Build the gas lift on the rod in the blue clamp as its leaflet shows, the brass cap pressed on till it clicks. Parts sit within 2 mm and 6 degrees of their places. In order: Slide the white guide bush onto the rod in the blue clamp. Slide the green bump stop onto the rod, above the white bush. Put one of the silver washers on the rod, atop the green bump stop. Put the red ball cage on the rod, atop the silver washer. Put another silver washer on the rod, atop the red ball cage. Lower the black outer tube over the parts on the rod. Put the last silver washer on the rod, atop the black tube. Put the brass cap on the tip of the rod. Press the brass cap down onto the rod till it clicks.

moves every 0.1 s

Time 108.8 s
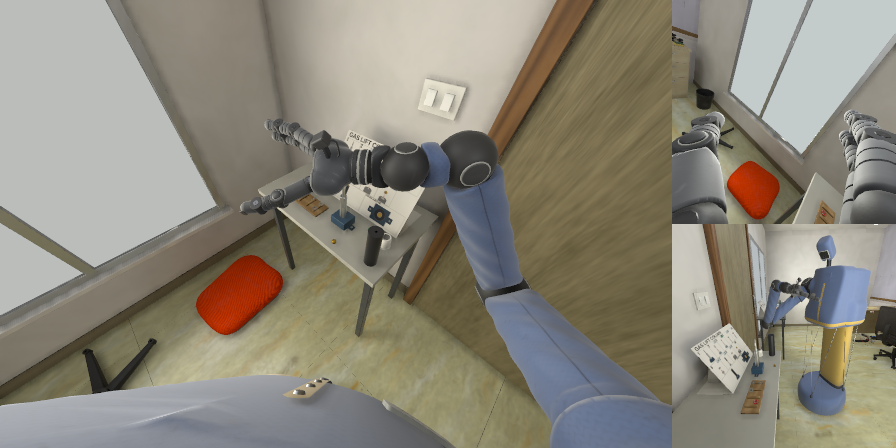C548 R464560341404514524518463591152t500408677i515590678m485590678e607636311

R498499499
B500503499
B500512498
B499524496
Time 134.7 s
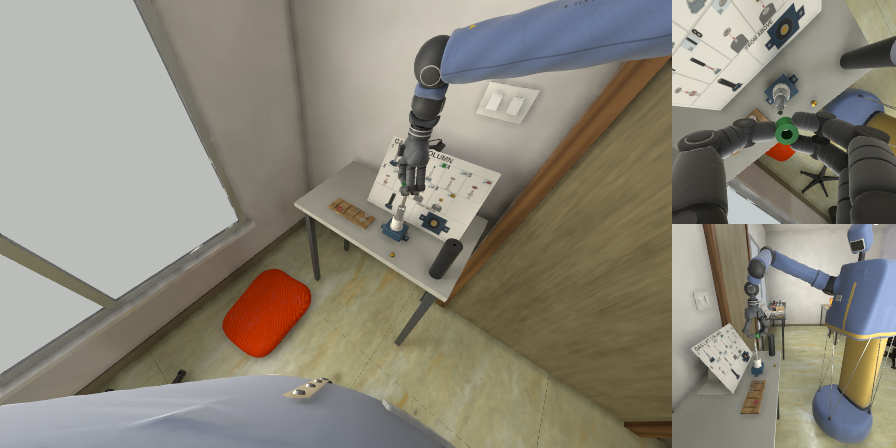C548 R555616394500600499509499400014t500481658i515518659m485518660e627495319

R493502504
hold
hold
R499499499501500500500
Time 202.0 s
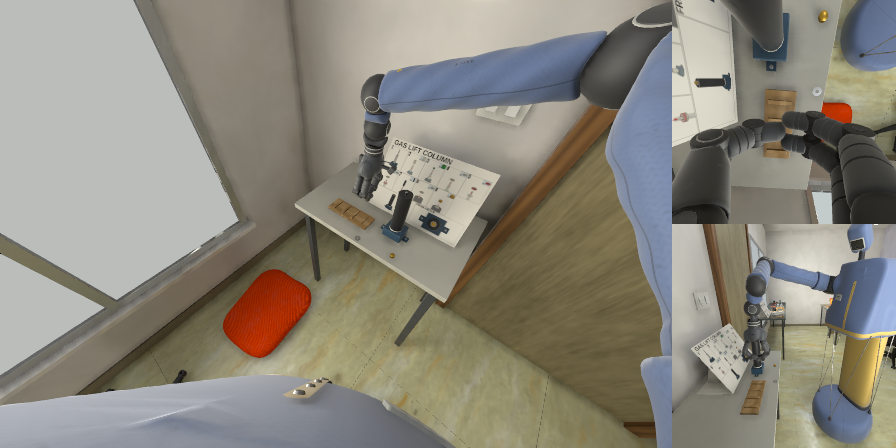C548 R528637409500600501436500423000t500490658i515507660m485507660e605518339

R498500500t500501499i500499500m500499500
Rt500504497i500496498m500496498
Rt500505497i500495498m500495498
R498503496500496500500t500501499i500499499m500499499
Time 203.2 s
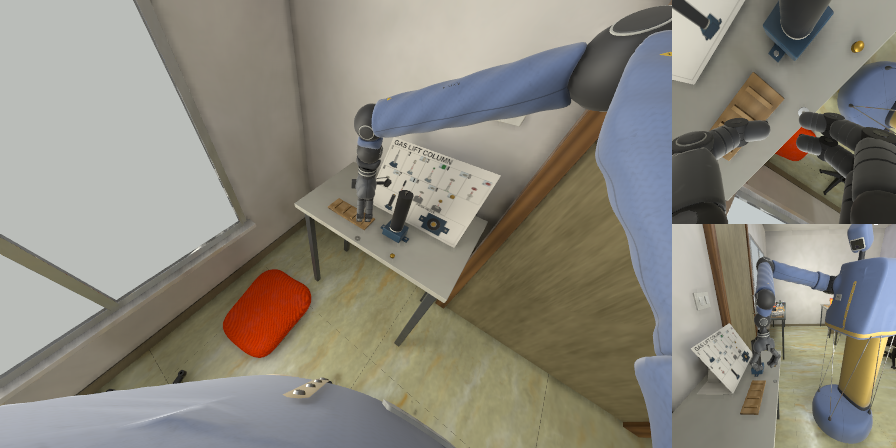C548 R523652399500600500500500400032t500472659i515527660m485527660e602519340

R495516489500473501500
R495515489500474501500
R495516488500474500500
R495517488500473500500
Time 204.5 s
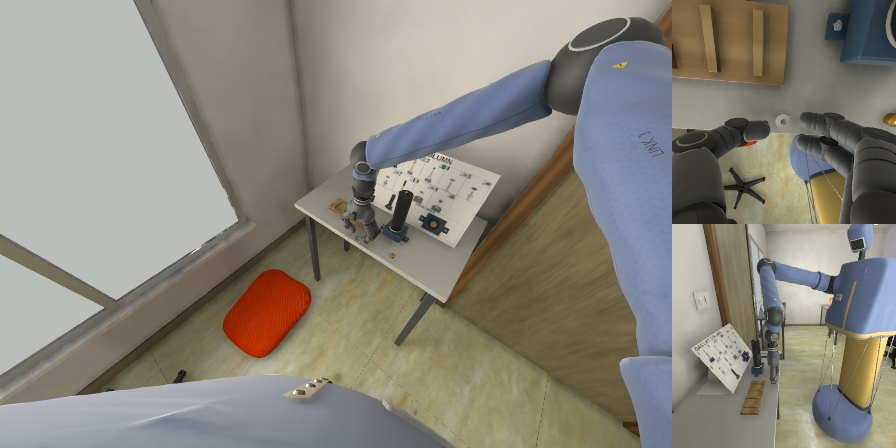C548 R520672389500600500577500436032t500472659i515527660m485527660e595522343

hold
R498500499
R497502499
R498503499
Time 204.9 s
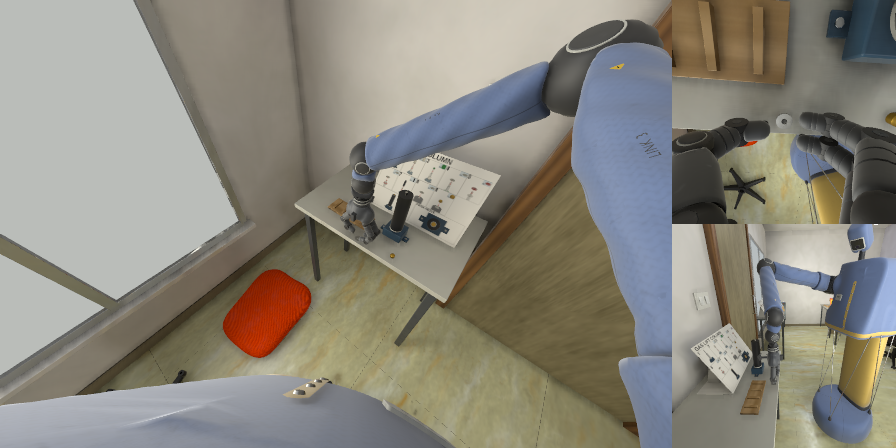C548 R520673389500600500576500436032t500472659i515527660m485527660e595522343

R498503499
R498504499
R499504500
R499504500
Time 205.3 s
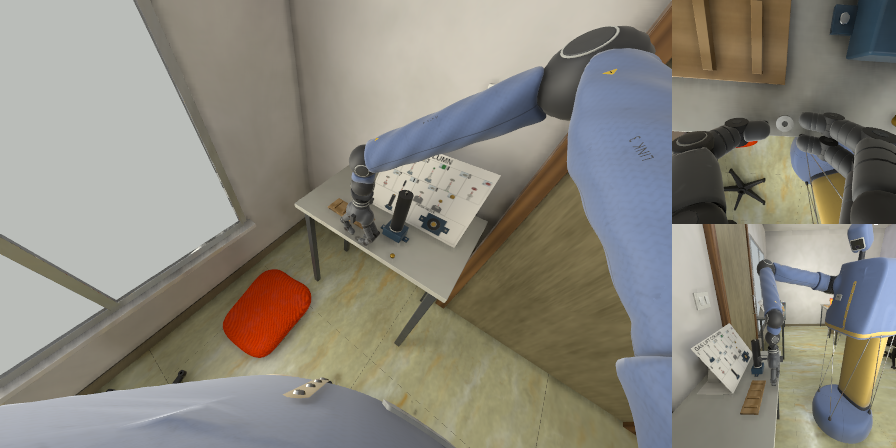C548 R520675389500600500576500435032t500472659i515527660m485527660e595524344

R499504499
R499504499
R499503499
R499503499
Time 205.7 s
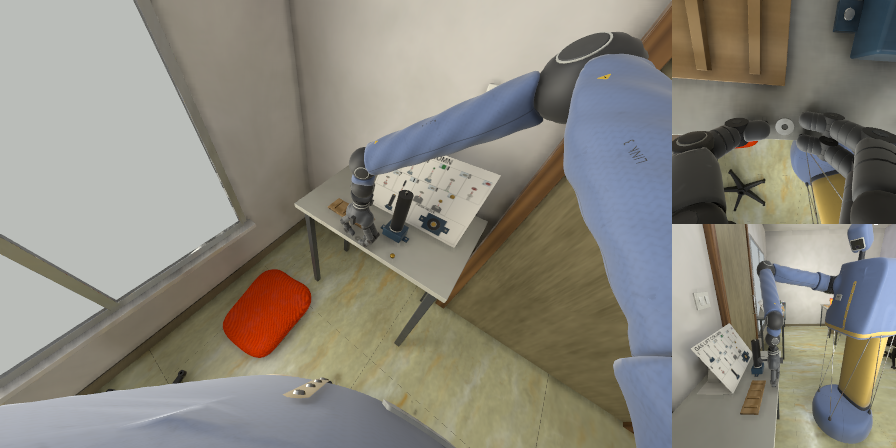C548 R520677389500600500576500435032t500472659i515527660m485527660e595526344

R498504499
R498504499
R499499499
R499498499m500500501
hold
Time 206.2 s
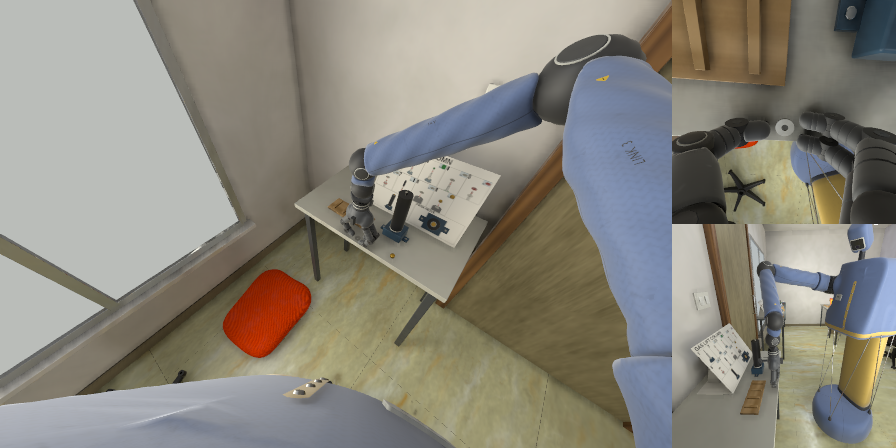C548 R519678389500600500576500435032t500472659i515527660m485527660e594526344

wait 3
Rt500505500i500495500m500495500
hold
Ri500495500m500495500
Rt500503500i500495500m500495500
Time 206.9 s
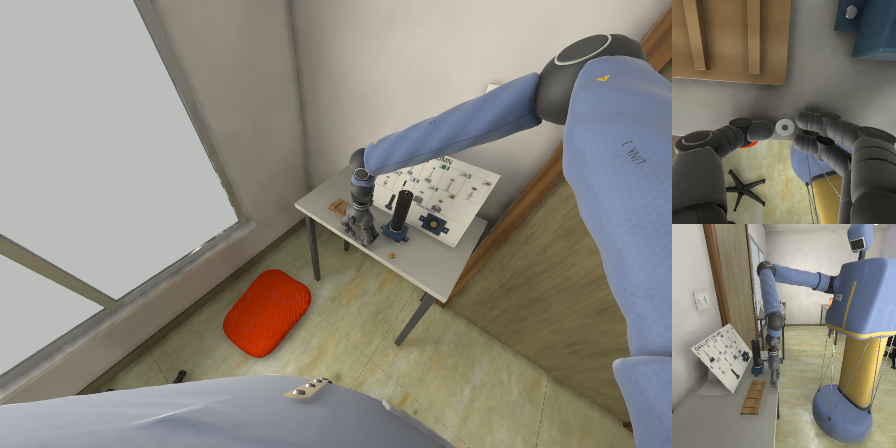C548 R519678389500600500576500435023t500477659i515522660m485522660e594526344

Ri500495500m500495500
Rt500503500i500495500m500495500
Rt500503500i500495500m500495500
Rt500504500i500495500m500495500
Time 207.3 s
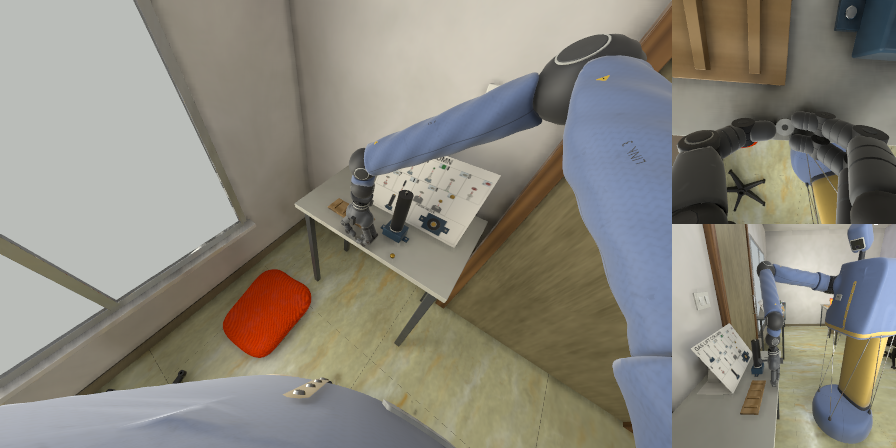C548 R519678389500600500576500435016t500479659i515517660m485517660e595526344

Rt500504500i500495500m500495500
Rt500504500i500495500m500495500
Rt500500499i500499499m500499499
Rt500503498i500498498m500497498
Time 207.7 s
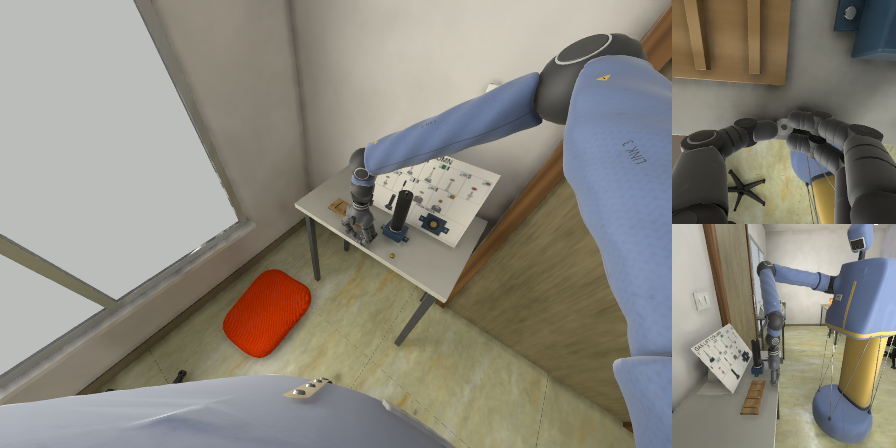C548 R519678389500600500576500435010t500481660i515514661m485514661e595526344

Rt500505496i500496497m500496497
Rt500506496
R499497499t500507496i500494497m500494497
R499491499
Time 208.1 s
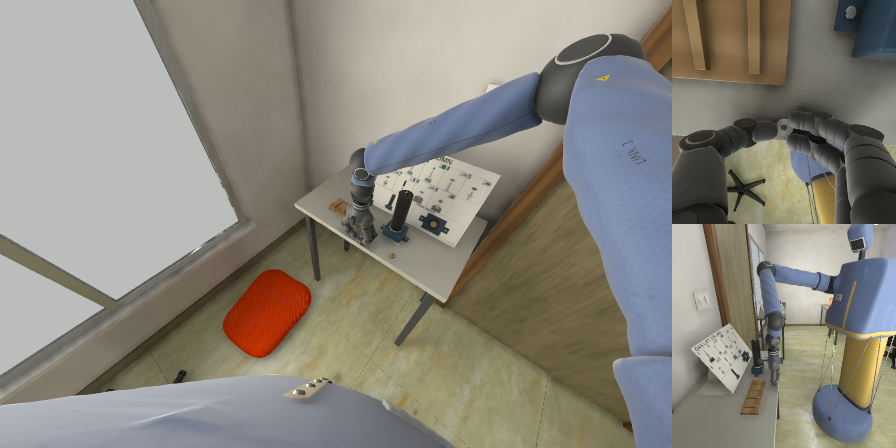C548 R519677389500600500576500435010t500481659i515514660m485514661e595526344

R499484499
R500478499
R504471499
R509462498
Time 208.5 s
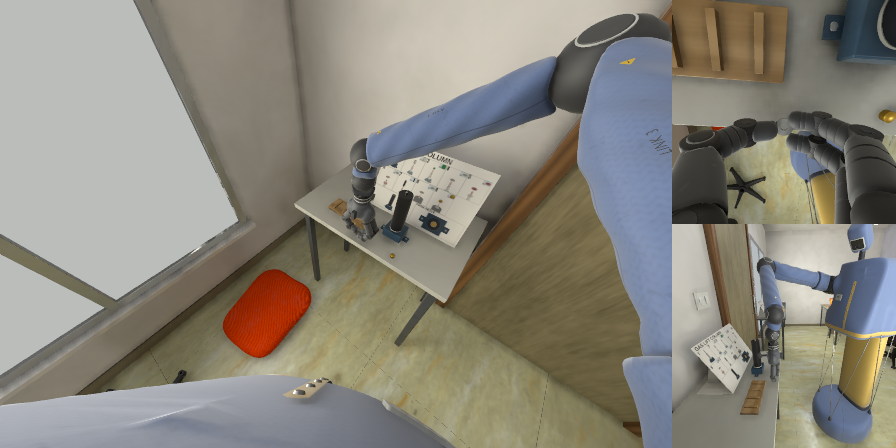C548 R520668389500600500576500435010t500481659i515514660m485514661e597519342

R513456496
R518453495e519467483
R521454495e520467481
R521454495e519470481
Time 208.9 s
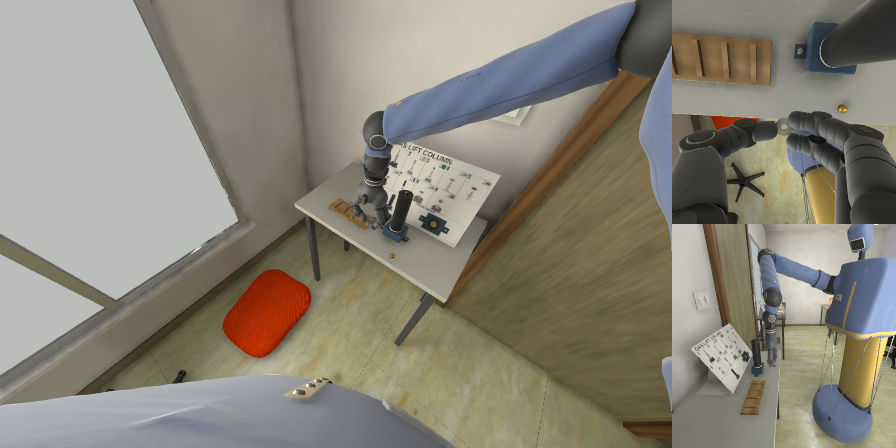C548 R528648387500600501576501435010t500481659i515514660m485514661e606505334

R522455497e519471480
R523455498e518472479
R525457499e517475479
R528460502e518478479
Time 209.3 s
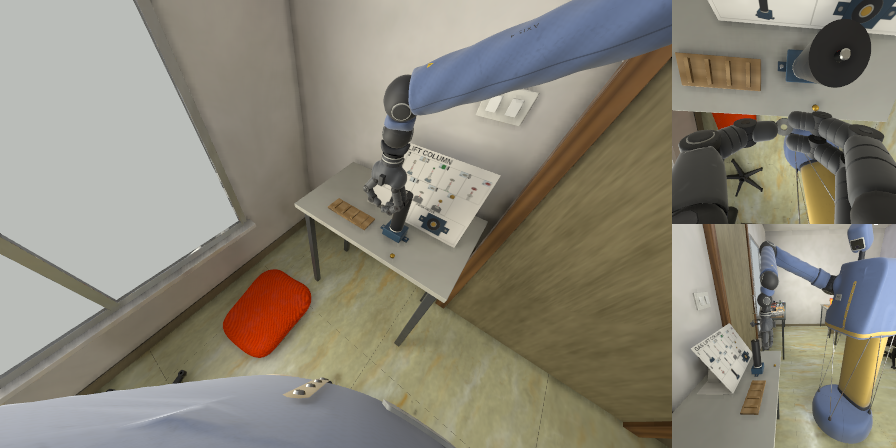C548 R539629386500600501577501436010t500481659i515514660m485514661e614491324

R531468505e517483481
R531481508
R527493509
R521499509
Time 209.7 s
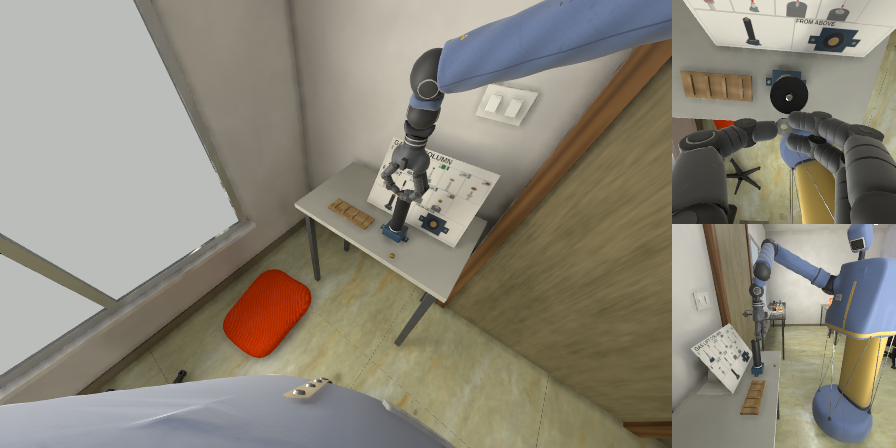C548 R553620390500600500577501436010t500481659i515514660m485514661e621486317

R513501506
R505500501
R500499499
hold
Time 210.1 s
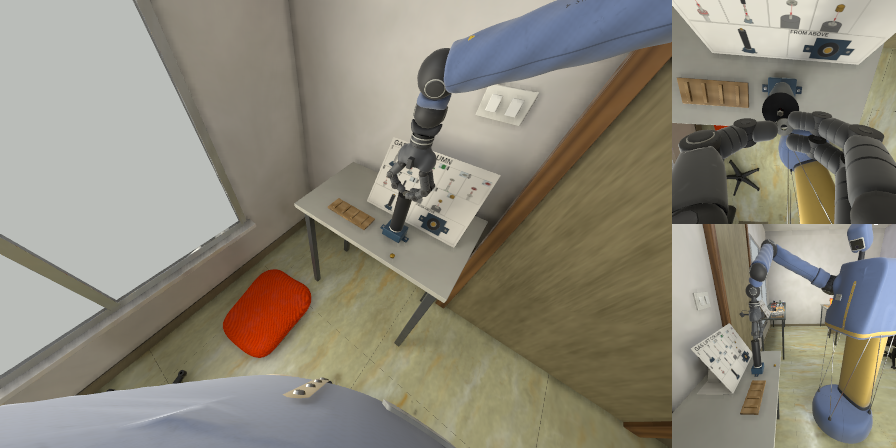C548 R557620391500600500577500436010t500481659i515514660m485514661e623487317

hold
R499499500
R500499502
R500499504
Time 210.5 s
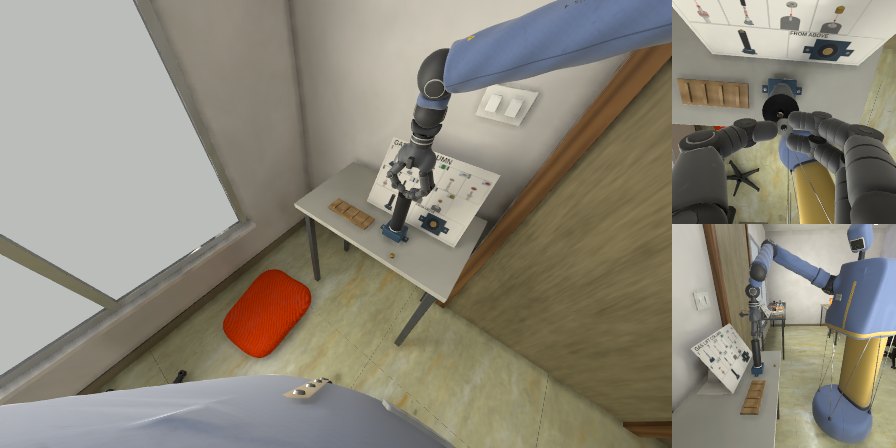C548 R557621392500600500576500436010t500481659i515514660m485514660e623487317

R500499504
R500498504
R500498504
R500499504
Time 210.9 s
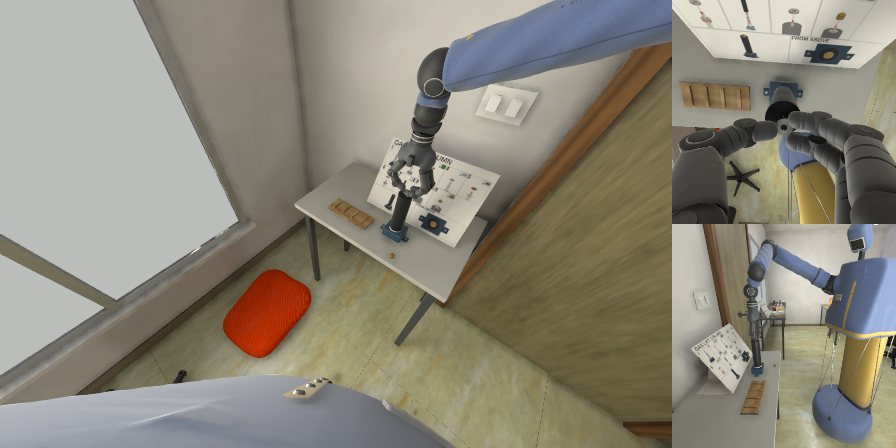C548 R558620394500600500576500436010t500481659i515514660m485514660e622487318

R500500503
R500501502
R499503501
R499504500
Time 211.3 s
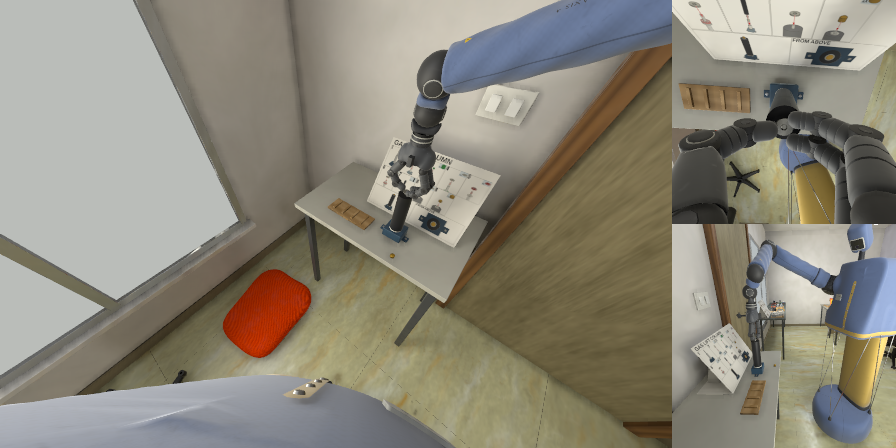C548 R558622395500600500576500436010t500481659i515514660m485514660e622488318

R499504499
R498504499
R498504499
R499503499
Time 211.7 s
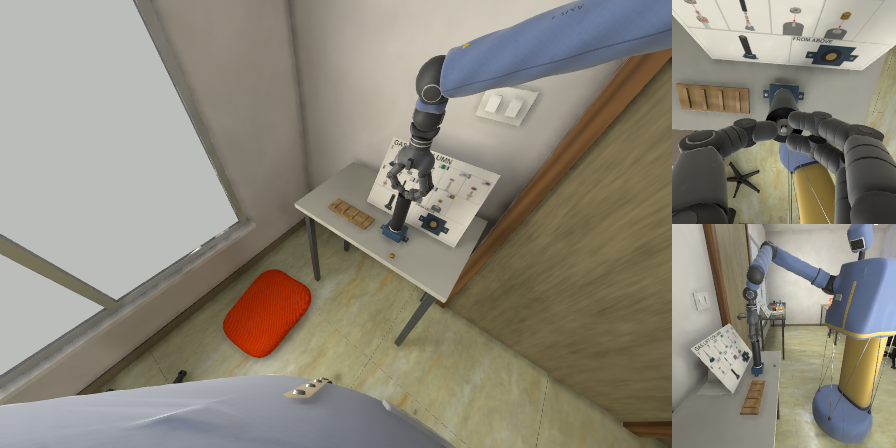C548 R558624395500600500576500436010t500481659i515514660m485514660e622490319

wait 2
Rt500506497i500495498
Rt500502499i500498499m500498499
Rt500499500i500501500m500501500
Rt500498500i500502500m500502500
Rt500496500i500504500m500504500
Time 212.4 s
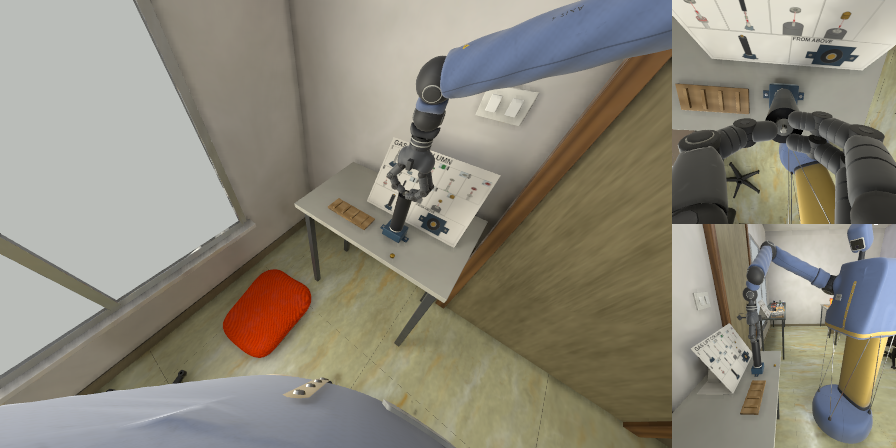C548 R558624395500600500576500436011t500481659i515514660m485514660e622490319

Rt500495500i500505500m500505500
Rt500491500i500511500m500511500
Rt500491500i500511500m500512500
Rm500510500
